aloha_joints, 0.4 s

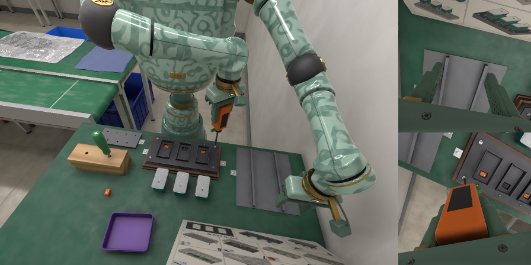R joints 85 -17 -104 83 -125 93 42, 304 157 212, 2 0 -100, 53 -85 1, 42. L joints 56 28 -42 50 83 -108 36, 564 348 141, -1 -1 -100, -13 -99 1, 60. Torso joints 450. Base. Camera 736 70 636, -64 3 -76, -2 100 5
[0.972, 0.487, -0.724, 0.878, 1.446, -1.893, 0.627, 0.55, 1.481, -0.290, -1.808, 1.448, -2.185, 1.629, 0.728, 0.38, 0.450, 0.000, 0.000, 0.000]

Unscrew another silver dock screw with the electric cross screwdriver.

[0.971, 0.488, -0.725, 0.879, 1.446, -1.892, 0.627, 0.55, 1.529, -0.087, -1.807, 1.749, -2.209, 1.636, 0.820, 0.29, 0.451, 0.000, 0.000, 0.000]
